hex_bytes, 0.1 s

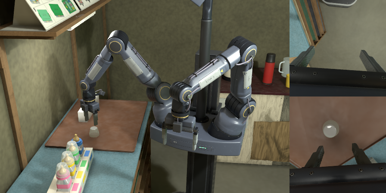R -310 872 1599, 0 100 0, 74 0 -67, 68. L 128 709 1102, 0 100 0, 93 0 -37, 110. Base. Camera 988, -1 41 91, 100 1 0

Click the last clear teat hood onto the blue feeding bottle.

8417CA88380080080061E800800800800800800000800800800
